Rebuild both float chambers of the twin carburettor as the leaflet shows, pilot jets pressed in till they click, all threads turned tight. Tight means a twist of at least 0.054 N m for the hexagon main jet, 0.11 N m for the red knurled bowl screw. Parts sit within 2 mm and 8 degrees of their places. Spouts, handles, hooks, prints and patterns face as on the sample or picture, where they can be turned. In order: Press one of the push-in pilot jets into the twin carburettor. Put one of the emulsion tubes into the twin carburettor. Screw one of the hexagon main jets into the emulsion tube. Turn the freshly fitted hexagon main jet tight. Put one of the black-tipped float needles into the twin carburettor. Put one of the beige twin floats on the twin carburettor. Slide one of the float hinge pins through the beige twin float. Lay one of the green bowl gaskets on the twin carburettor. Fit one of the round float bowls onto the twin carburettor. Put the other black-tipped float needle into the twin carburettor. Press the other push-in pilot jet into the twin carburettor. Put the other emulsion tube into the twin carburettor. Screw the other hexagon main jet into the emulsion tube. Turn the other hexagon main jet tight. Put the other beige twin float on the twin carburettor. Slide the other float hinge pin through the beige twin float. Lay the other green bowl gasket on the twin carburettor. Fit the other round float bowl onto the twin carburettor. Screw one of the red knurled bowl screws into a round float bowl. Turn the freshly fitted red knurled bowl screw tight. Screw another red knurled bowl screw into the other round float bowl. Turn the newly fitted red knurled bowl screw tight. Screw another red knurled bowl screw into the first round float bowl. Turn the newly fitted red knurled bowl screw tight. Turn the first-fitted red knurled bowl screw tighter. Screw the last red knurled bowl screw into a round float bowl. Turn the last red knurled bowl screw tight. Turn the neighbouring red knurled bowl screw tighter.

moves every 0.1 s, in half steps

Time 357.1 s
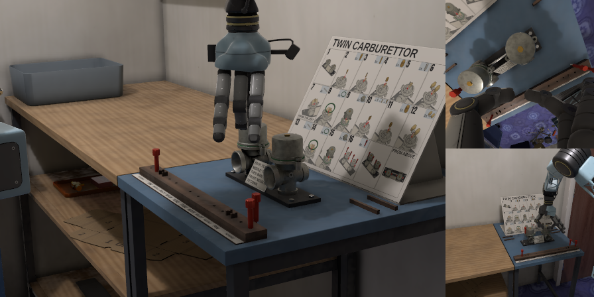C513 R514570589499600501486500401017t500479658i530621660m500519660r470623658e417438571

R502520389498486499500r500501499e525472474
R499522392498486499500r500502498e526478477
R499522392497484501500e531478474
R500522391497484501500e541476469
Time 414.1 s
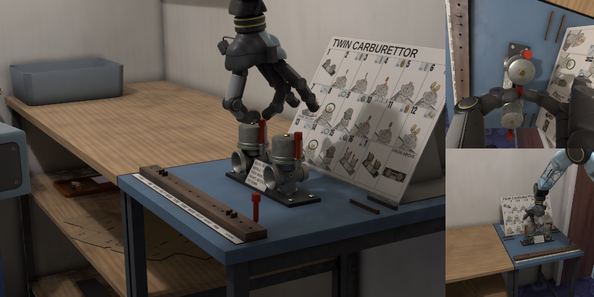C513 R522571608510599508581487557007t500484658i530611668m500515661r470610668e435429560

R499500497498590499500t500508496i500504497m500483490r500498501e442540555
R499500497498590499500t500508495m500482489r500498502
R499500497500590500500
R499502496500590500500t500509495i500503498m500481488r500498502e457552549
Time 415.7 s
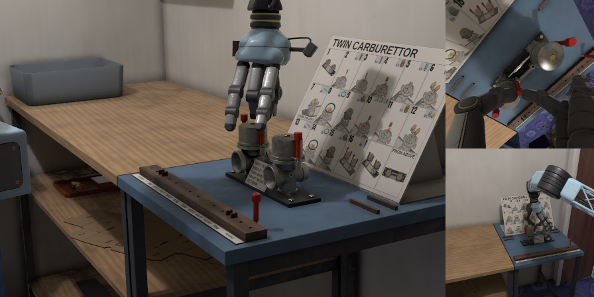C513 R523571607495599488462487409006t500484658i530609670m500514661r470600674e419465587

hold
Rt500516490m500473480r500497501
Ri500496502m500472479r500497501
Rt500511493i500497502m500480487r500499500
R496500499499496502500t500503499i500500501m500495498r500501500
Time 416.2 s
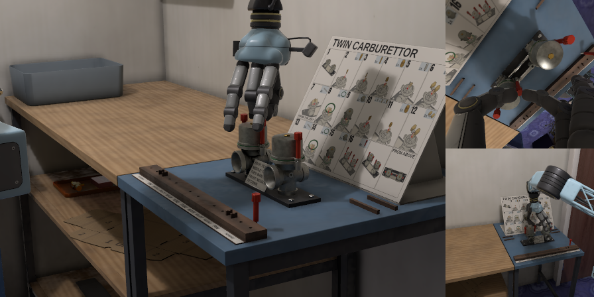C513 R523571607495599488461487409006t500484658i530606671m500514661r470596675e420466587

R496498499499482502500t500499500i500502499m500501500r500502499e494498500
R494494500500450500500
R494492500500420500500t500499500i500502498m500502500
R496490499500404500500t500498500i500505496m500503500r500504498e487460481
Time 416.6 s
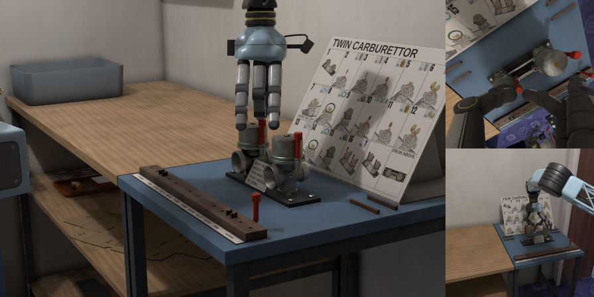C513 R523570607499599487497487401008t500483658i530605672m500515661r470598675e418462586

R500496500500402500500t500496500i500506496m500504500r500512494e489462482
R497500501500402500500t500497499i500514490m500503499r500519489
R498498499500404500500i500512491r500517488
R499498497500406500500i500508494m500500499r500512491
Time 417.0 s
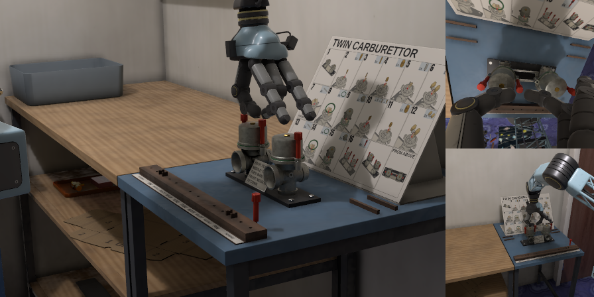C513 R523569607507599490560488421014t500480658i530615665m500518661r470617664e417453582

R499500497501406498500i500510492r500505496e504450468
R498500499501406498500r500503497
R499500497501408498500i500507494r500505496
R501498496500408500500t500500501r500505495
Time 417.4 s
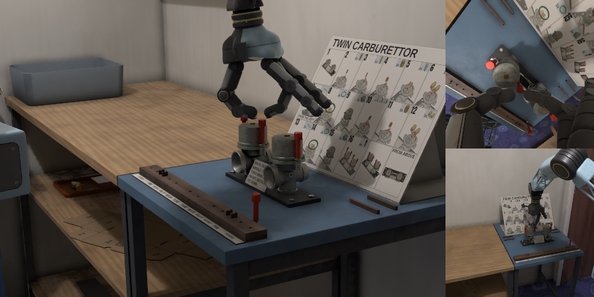C513 R522570607512599496596487474014t500480657i530624658m500518660r470621660e420443574

R499498496500408500500e536448455
R501498498500408500500
R500498500502408501500
R501500498502408501500
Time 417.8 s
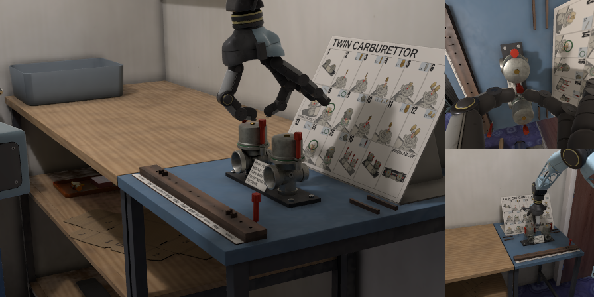C513 R522569607511599505592488537014t500480658i530625657m500518660r470624657e428433565

R501500496502408501500e554464450
R501500498500406500500
R503500499500406500500
R503500499500406500500
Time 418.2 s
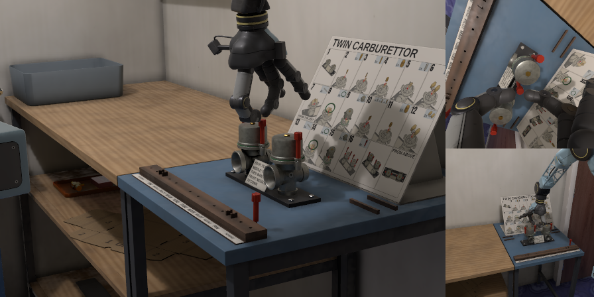C513 R522570607507599510558488581014t500480658i530625657m500518660r470624657e439427555

R503498497502406501500
R500498500502404501500e557492460
R503498499502404501500
R503500499500402500500
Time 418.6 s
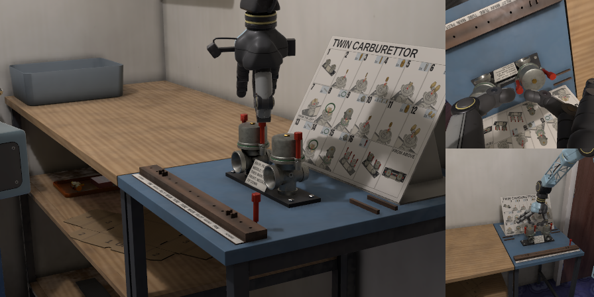C513 R522569607498599513487487598014t500480658i530625657m500518660r470624657e451425547

R503502499500400500500
R504500501500398500500
R502500501499396502500e545516483
R501500503499394502500
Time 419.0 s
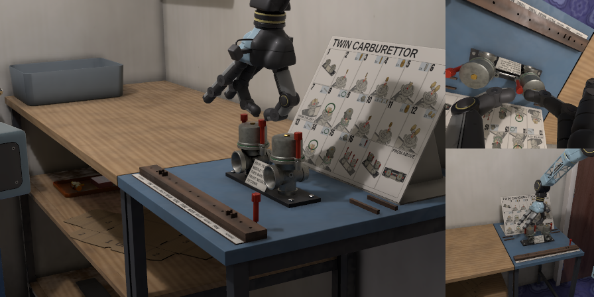C513 R522569607489599509425486565014t500480658i530625657m500518660r470624657e461426542

R499502502500392500500
R499500502500390500500
R500500500500388500500e532516493
R499504502500386500500
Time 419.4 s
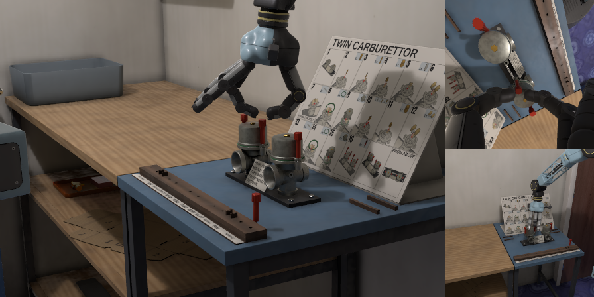C513 R522569607486599501401486504014t500480658i530625657m500518660r470624657e469430539

R499510502500386500500
R499512502500404500500
R501506503500444500500
R497502501
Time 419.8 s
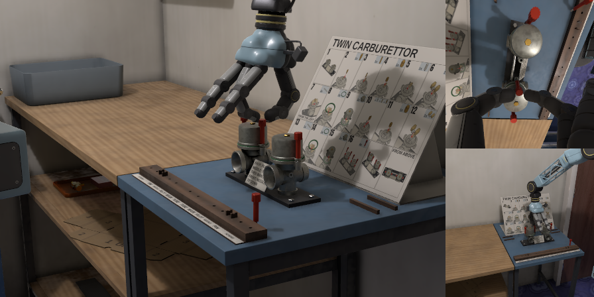C513 R522571608488599493419487443014t500480658i530625657m500518660r470624657e473433538

hold
hold
R501500498500504500500t500501500m500499500
R501498498500508500500t500505500m500495500
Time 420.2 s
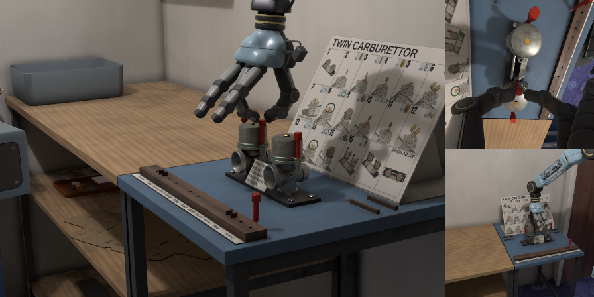C513 R522571608488599493418487444013t500480658i530625657m500517660r470624657e473433538

R501498498500520500500
R501498498500538500500t500505500m500495500e489496509
R501500498500570500500t500499500m500495500
R499502497500598500500t500503498m500495497r500500501
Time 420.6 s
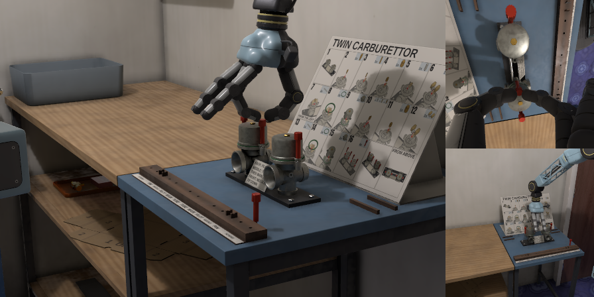C513 R522571608487599497404486475007t500482659i530625657m500513661r470624657e471432539

R499502497500612500500t500509493i500496503m500485490r500496504
R501502496500614500500t500516490i500493506m500477484r500493506e467486510
R501500496500612500500t500517489i500493506m500473481r500493506
R499500496500612500500t500518489i500492506m500472481r500492506
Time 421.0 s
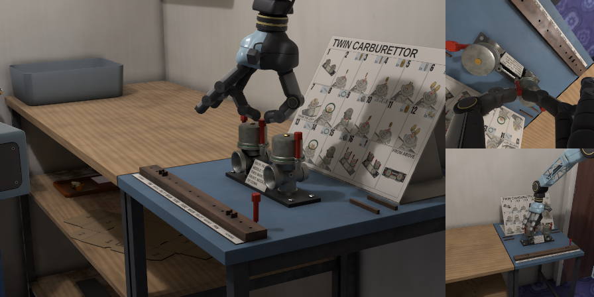C513 R522571608488599507415486550007t500483658i530618663m500514661r470618662e465429541

R499500496500612500500i500492506r500492506
R499500496500610500500i500492506r500492506e453486523
R499502496500606500500i500492505m500472480r500492505
R499502497500602500500i500492505r500492505
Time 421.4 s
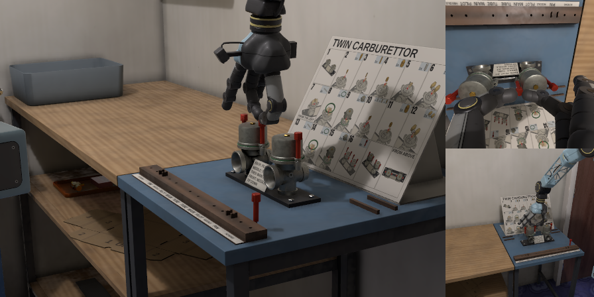C513 R522571608496599513472487595007t500484658i530608670m500514661r470608670e457426545

R499502497500600500500i500494504r500492505e446498531
R499502497500598500500i500493504r500492505
R499500497500596500500
R499500497500596500500i500498501m500471479r500497501e440510544
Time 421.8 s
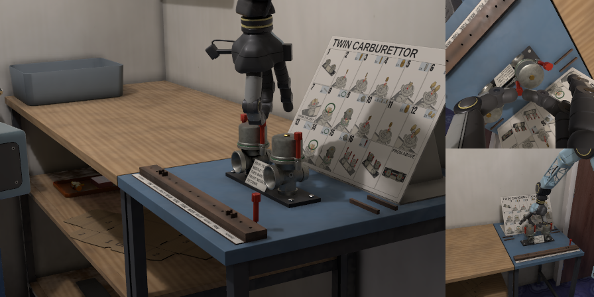C513 R522571607504599513538487592007t500484659i530601674m500514661r470600675e446426551

R499500497499594502500i500498501r500499500
R499502497499592502500
R499502497500590500500r500497501e437528551
R497500497498592499500
